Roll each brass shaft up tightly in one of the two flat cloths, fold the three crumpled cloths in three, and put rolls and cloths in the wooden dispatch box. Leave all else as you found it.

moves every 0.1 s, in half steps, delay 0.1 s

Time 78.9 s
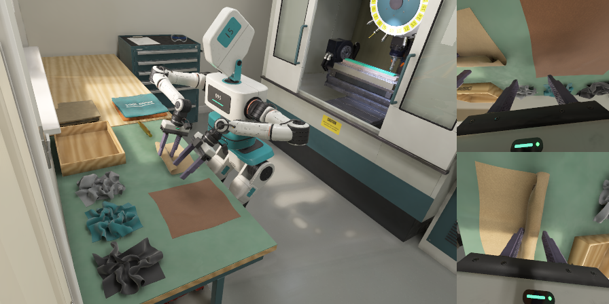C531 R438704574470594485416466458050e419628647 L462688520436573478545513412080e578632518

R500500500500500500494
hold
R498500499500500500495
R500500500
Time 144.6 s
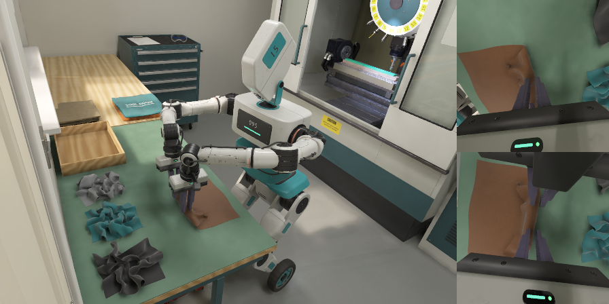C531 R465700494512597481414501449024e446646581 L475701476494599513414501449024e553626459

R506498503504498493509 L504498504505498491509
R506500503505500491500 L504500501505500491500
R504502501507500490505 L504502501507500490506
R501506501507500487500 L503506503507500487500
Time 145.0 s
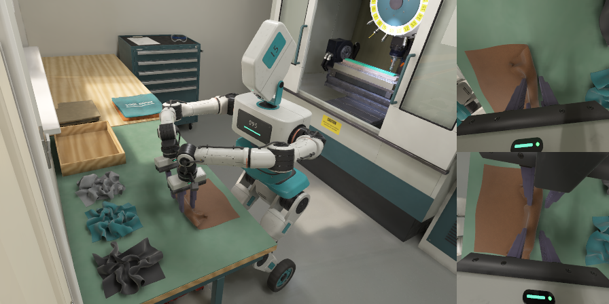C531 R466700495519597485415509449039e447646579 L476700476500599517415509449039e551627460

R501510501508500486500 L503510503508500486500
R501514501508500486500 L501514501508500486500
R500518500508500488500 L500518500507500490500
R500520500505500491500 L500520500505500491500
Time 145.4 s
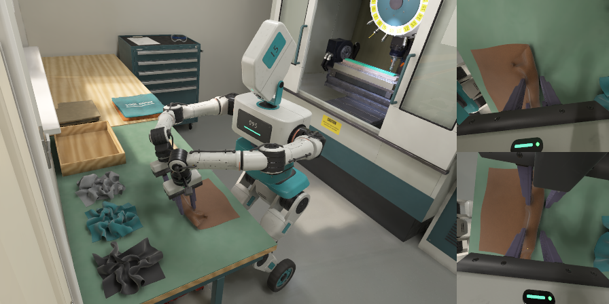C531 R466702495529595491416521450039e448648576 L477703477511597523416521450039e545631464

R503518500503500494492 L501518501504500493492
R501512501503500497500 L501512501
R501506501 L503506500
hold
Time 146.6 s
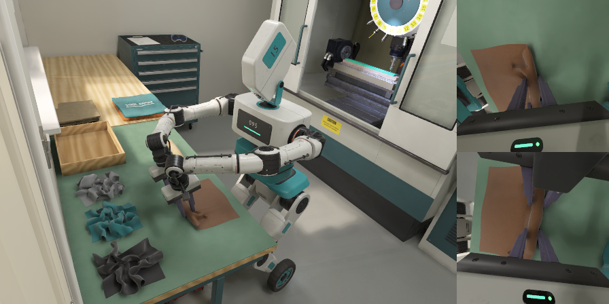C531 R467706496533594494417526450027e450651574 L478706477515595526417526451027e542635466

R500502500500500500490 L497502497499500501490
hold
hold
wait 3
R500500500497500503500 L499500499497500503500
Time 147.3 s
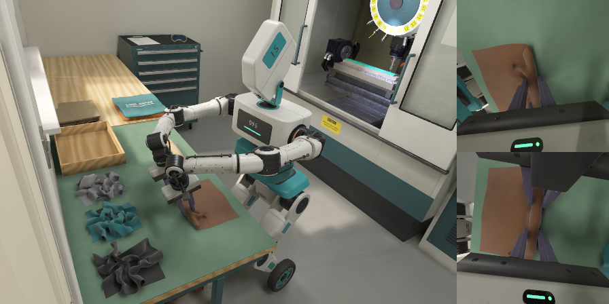C531 R467706496533594494417526451027e450651574 L477706477515595526417526451027e542634466

R503498500496500507500 L501498501495500506500e515482490
R506494503493500510500 L504494501492502512500e528476479
R506488503491500513500 L506490503491502516500
R507486504489500517500 L506486503491500519500
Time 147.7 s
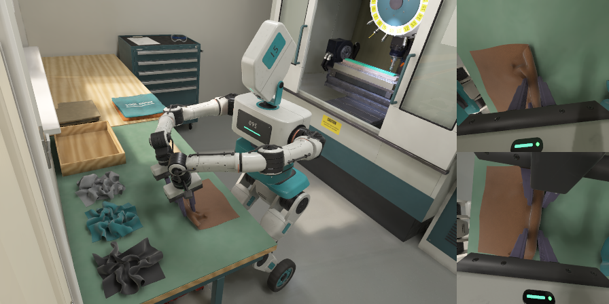C531 R467705496528595491415520451027e448650577 L478705477511597522416520450027e545631464

R507486504488498522500 L507484504489500520500e549466474
R509488505488498522500 L507488504488500522500
R509488505487500520500 L507490504487500523500
R507488504487498520500 L507490504488500522500
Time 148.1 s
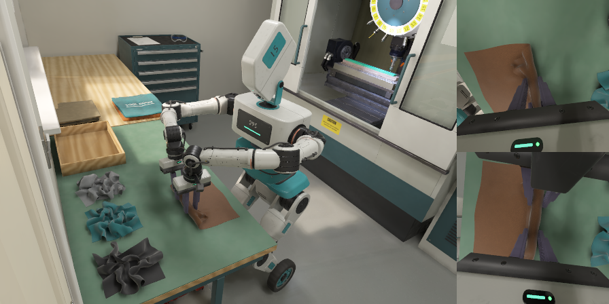C531 R469703496512597482414502450027e446647582 L479703478495599513414502449027e556625457

R507488504487498520500 L507490504488500522500
R507492504488500522500 L506492503487500520500
R509492505488498522500 L507492504487500520500
R506492505489498520500 L507494504488500522500e534478496
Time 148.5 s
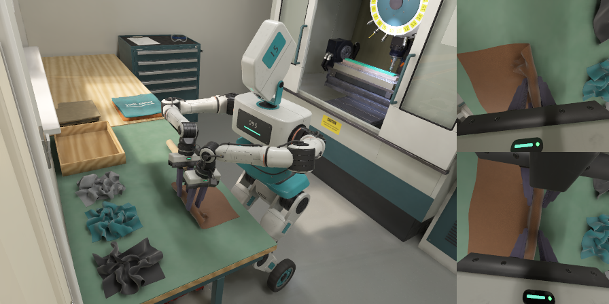C531 R470701497496596471415481450027e444645585 L481701479477597503415482450027e566621454

R506494505488500519500e499486504 L506494503488500522500e532478497
R504496504488500522500 L504496501487500520500
R504496504488498522500 L504496501485500522500
R504498504488500522500 L504498501487500523500
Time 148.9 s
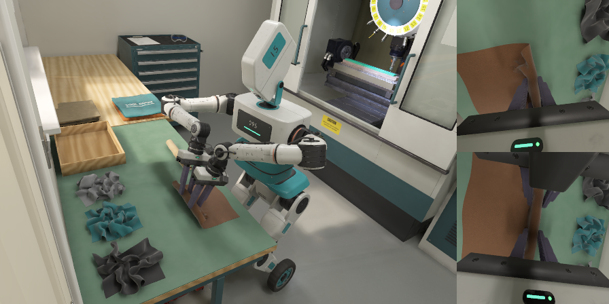C531 R471700498480590462420463453027e444643586 L482700480461592493420463453027e573617453

R504498504488500522500 L504498501488500522500
R503498503488500522500 L504498501487500520500
R503500503488500522500 L503500500487500520500
R501500501487500523500 L503500500487500520500
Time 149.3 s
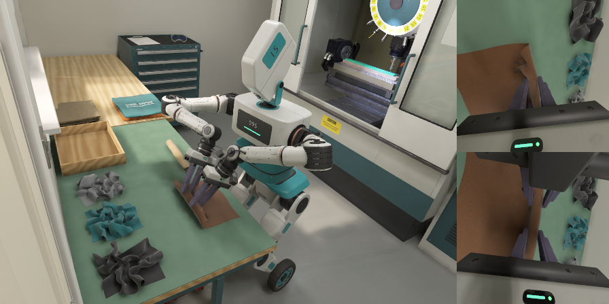C531 R472700499465581453428445458027e444642585 L483700480445582484428444458027e577617451

R501500501488500522500 L503500500485500522500
R503498503488500519500 L501500501487500520500
R501498501489500517500 L500500500491500516500
R500500500493500513500 L500498500493500510500
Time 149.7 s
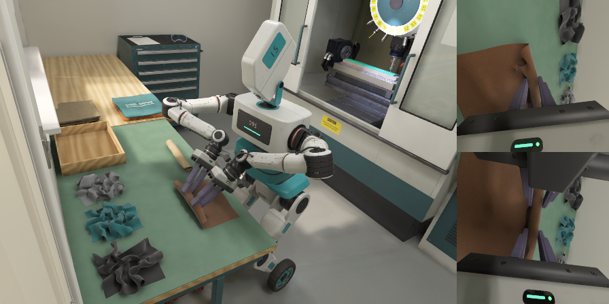C531 R473700499453569446439430464027e446644581 L483700481433570476439429464027e578623449

R500500500496500507500 L500498500496500507500
hold
hold
hold
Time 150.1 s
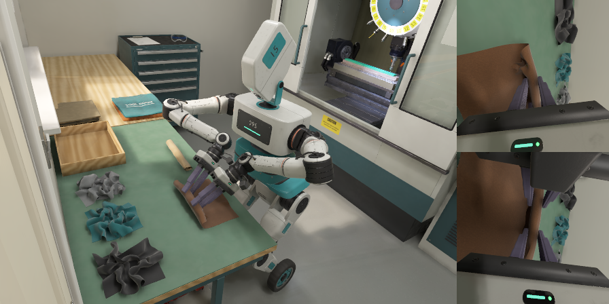C531 R473700499448564443443425466027e447644579 L483700480429565474443425466027e579626448

L500498500499500501500
R503500503 L501500501
R504502504 L506502503
R507504504 L507502504501500499500
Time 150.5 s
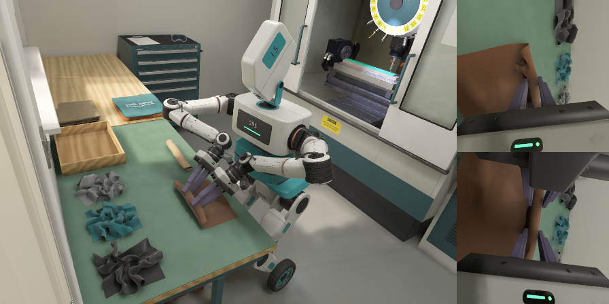C531 R473700499448564443443425466027e447644579 L483701481428565474444425467027e579626448

R509504505501500499500 L509504505
R506506505504502493500 L506506503504500493500
R501510501509500484500 L503510500509500484500
R496510499512500478500 L497510497512500478500e491462513
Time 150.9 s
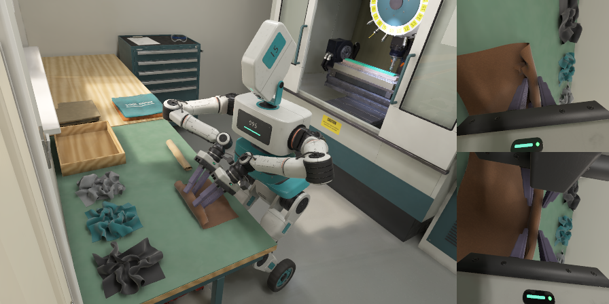C531 R474702500451568445440428465027e447645579 L485702481432569476440428464027e579626448

R494508497515500475500 L496508496513500474500e488458516
R491508495513500477500 L494506495512500475500
R490506493511500480500 L491504495511500480500
R487506493508500486500 L488504492508500486500
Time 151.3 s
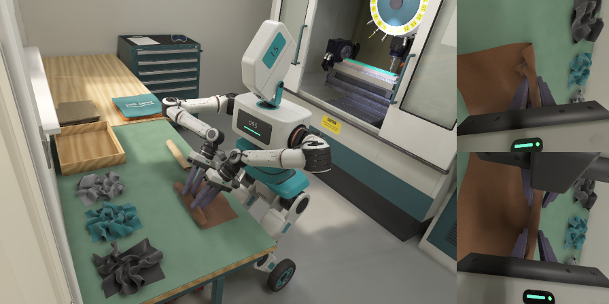C531 R473703499465581453429444458027e445644584 L483704481446582484428445458027e576618451

R484504491505500491500 L484502491505500491500
R480500489503500494500 L481498488503500494500
R481500491503500494500 L483496489501500496500
R486500492504500493500 L484498491503500494500
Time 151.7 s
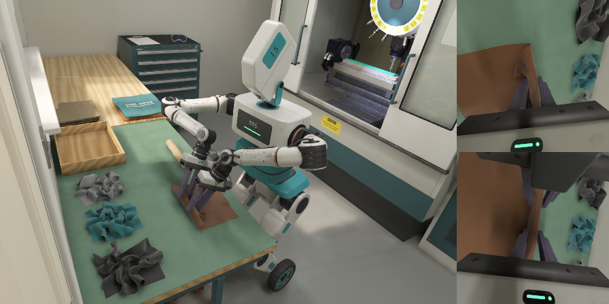C531 R469704497471585456424452456027e444645586 L480705479452587488424452455027e573617452

R490502493507500490500 L490500493507500490500
R494504497508500488500 L494502495508500488500
R497502500505500491500 L497502497505500491500
R499502499504500496500 L499500499501500496500
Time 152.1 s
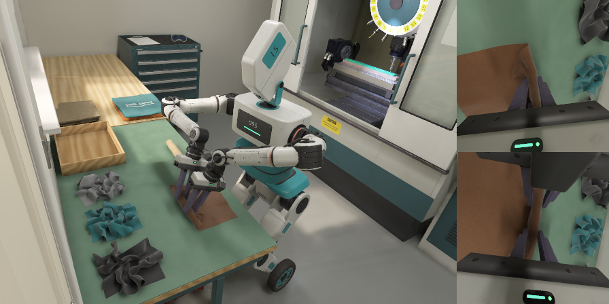C531 R467705496479589461421461454027e444645587 L478705477460591493421461453027e570618453

hold
L499500499500500500500
hold
hold
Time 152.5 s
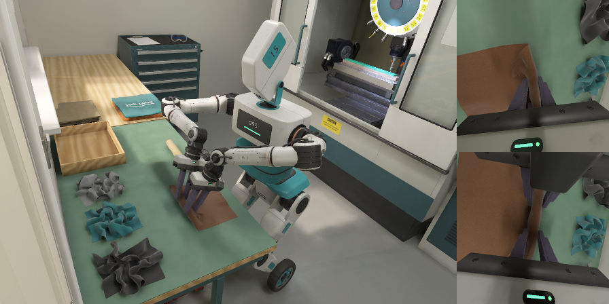C531 R467705496480590462420462453027e444645586 L478705477461592493420463453027e569618453

hold
R499502499500500500510 L499502499500500500510
R499502499501500499500
L499500499501500499500
R501498501501498499500 L500498500
R503492503501498499504 L501492501501500499503
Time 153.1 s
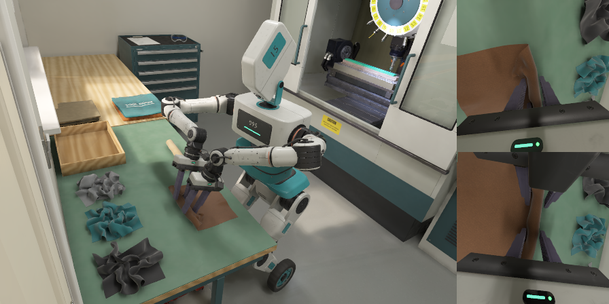C531 R467705495480591463420463453037e444645586 L478705477462592494420463453037e569619453

R503480503 L504480504e504484504
R506470505 L507468504500500500505
R503462511501498501500 L507464504500496500500
R492458517504494501504 L501462501501490501505
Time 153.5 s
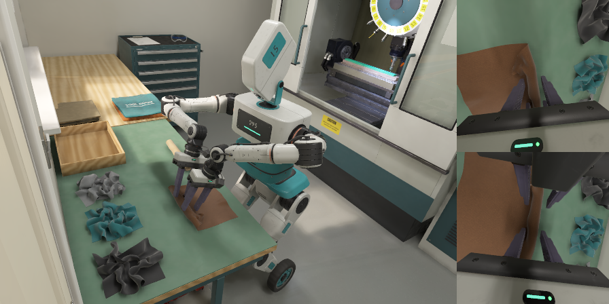C531 R468701496481591463420464452041e444643587 L478701478462592494420464453045e570616454

R476460538510486504500 L496468502503482503500
R462466555516480506500 L492474500505472507503
R460472561516476506500 L489478500506468508500
R461476559516474506500 L490484502506466508504e492480514
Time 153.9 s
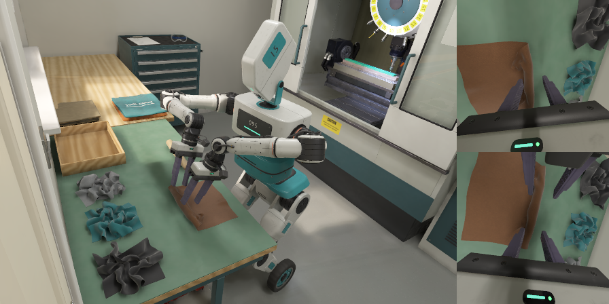C531 R463692504482593468426465442045e442638593 L478693478460591491428463441053e571612455

R465480552517472505500e496480540 L490488502505466510500e491480516
R469482545517472505503 L490494502506468511504e492486512
R472484539514472505500 L490496502507468510500
R476486535513472504500 L490498505507468510504
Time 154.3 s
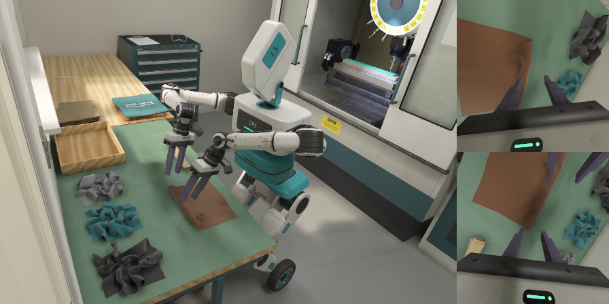C531 R455687516484596475442470424045e441634603 L476690478457589484449461423061e570609458

R476486532514472502500 L490498507508468512500
R477488531514470502500 L490498507508470512504
R480488528513470501500 L490496507508470512500
R481490526513468501500 L490498507508470515503
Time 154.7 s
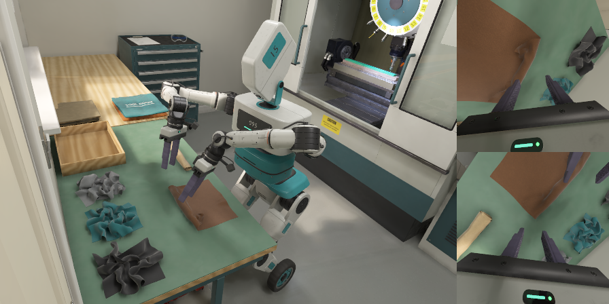C531 R450684524487597482462478410048e440633608 L473690480454586478473463411069e567607460

R480490525513468501500 L492498506508470515500
R481492523510468501503 L492500506510470515500e488494510
R482492522510468501500 L489500506512472517500
R484492520511468500500 L490500505512472517504
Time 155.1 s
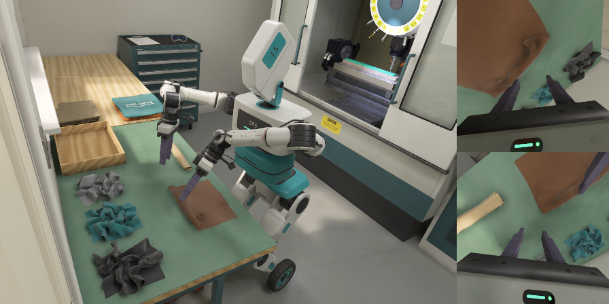C531 R446682529490599487485486402048e440633610 L471690481450582472499467406072e564607462

R485492519510468498500 L490502502512472517500
R484492518508466497500 L487504502511474518500
R482492516508466497500 L487512502512476519500
R485494516508466497500 L487520499513478518503
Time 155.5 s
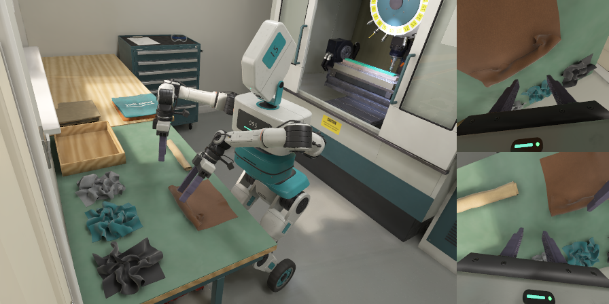C531 R442680534494600493511493401051e440632611 L469690482445577468523477405076e561608462

R486494512507466498500 L486526498513478518500
R486494512507468498500 L483528498512478519500
R488496510506470497500 L486528498512480517500e483530495
R490498507506474497500e503486500 L490526496509484514500e487524496
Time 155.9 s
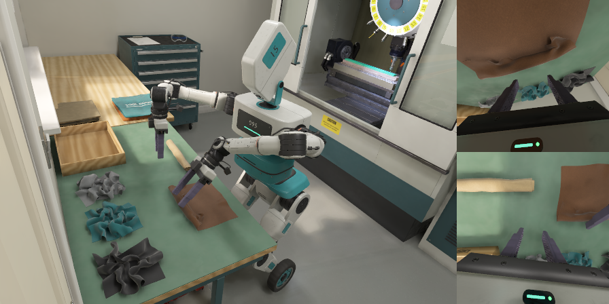C531 R439679537498600497536498407051e440632611 L465695481440572466541491409079e558615461

R493498505504482498500e504478501 L491518497506490511500
R496496502501490499500e503486500 L496512499505494507500
hold
hold
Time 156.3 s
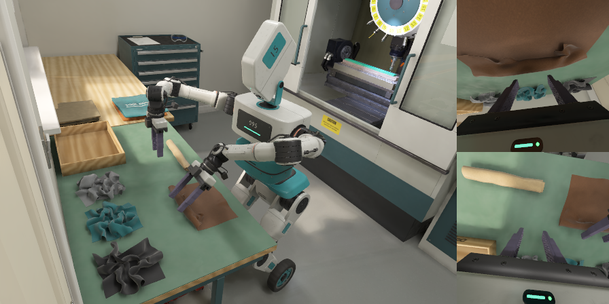C531 R437678538500600500550500413051e441629611 L464700481438569464550500413079e556620460

hold
L499504499
L499508499
L500516500
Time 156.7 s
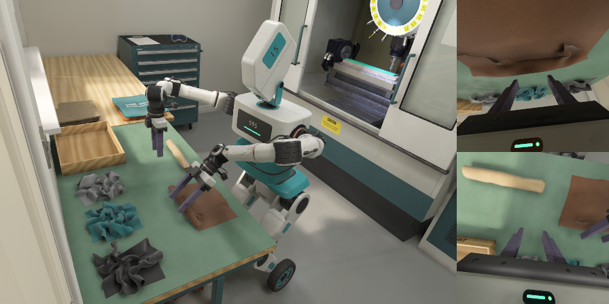C531 R437678538500600500550500413051e441629611 L463700481438569464550500413079e556620460

L500520500
L501520501
L506514505
L512504508
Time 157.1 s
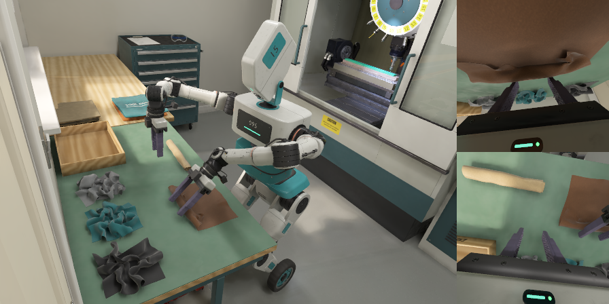C531 R437678538500600500550500413051e441629611 L464704481438569464550500413079e554623459

L516496509
L520492511
L520492511e507484501
L520492511e506484503
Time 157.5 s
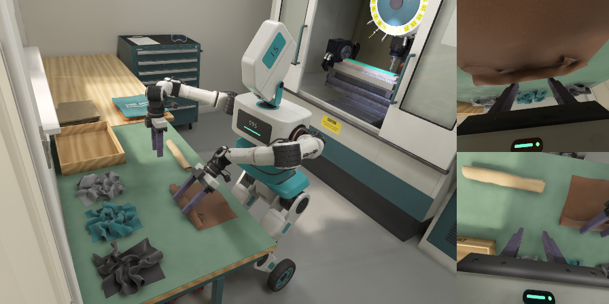C531 R437678538500600500550500413051e441629611 L467703483437569464550500413079e555622459

L519492512
L519492512
L520492511
L522492512
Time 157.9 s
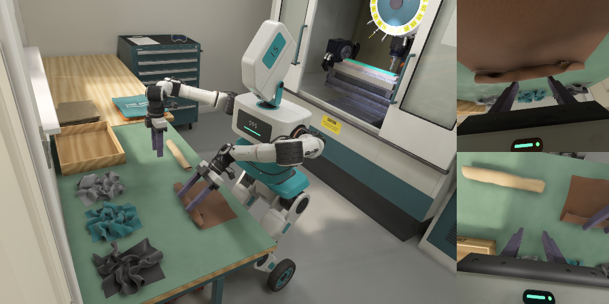C531 R437678538500600500550500413051e441629611 L472701486437569464550500413079e557620459

L520492511
L520494511
L520496513
L520498513
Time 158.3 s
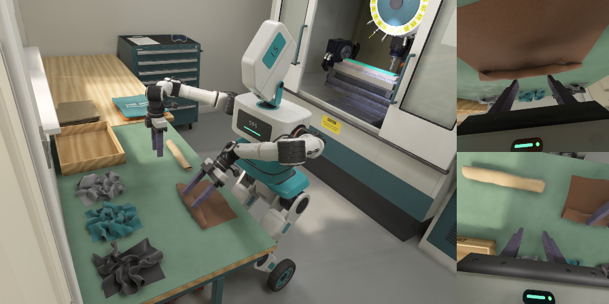C531 R437678538500600500550500413051e441629611 L476700488437569464550500413079e558619459

L520500511
L519502509
L516502509e497492506
L510502507e496494504
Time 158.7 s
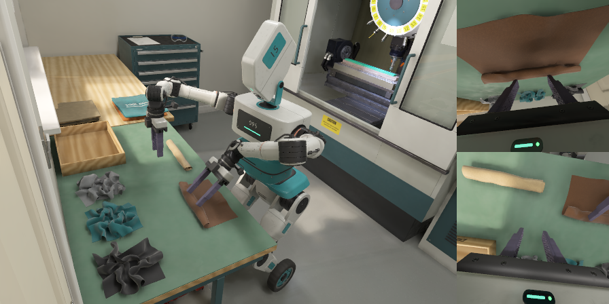C531 R437678538500600500550500413051e441629611 L481699491437569464550500413079e559618458

L506502505
hold
L500500500
hold
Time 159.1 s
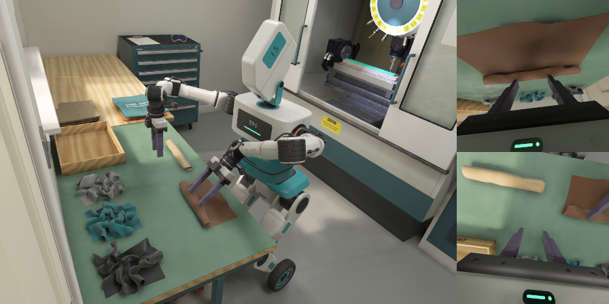C531 R437678538500600500550500413051e441629611 L482700491437569464550500413079e558618459

hold
L500496500
L499492499
L491492495
